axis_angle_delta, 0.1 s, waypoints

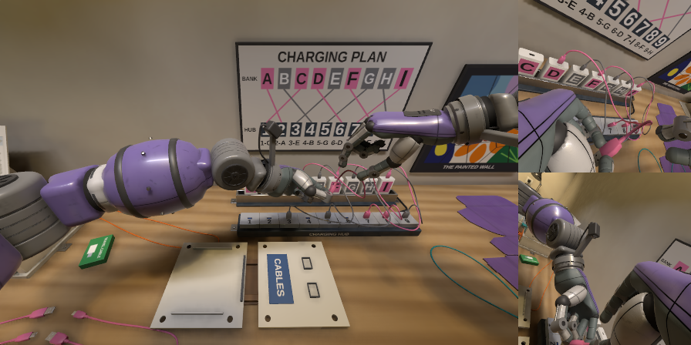R 492 -176 265, 21 36 -91, 45 79 41, 13, tips 15 27 125, 15 66 125, 7 44 74, -10 40 66. L 496 -152 190, -36 -87 -33, -88 20 43, 4, tips 18 -33 107, 18 -59 107, 6 -45 63, -10 -43 55. Base. Head 0 33. Camera 199 0 442, 84 0 -54, 0 -100 0

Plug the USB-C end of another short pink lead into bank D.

right position: 0.1 0.1 -0.3; gripper: 1.2; thumb: 0.0 0.0 0.0; index: 0.0 0.0 0.0; middle: 0.0 0.0 0.0; ring: 0.0 0.0 0.0
left position: 0.0 0.0 0.0; gripper: 0.0; thumb: 0.1 -0.8 -0.3; index: 0.2 0.8 -0.5; middle: 0.0 0.0 0.0; ring: 0.0 0.0 0.0
base: 0.0 0.1 0.0
head: -0.2 0.1
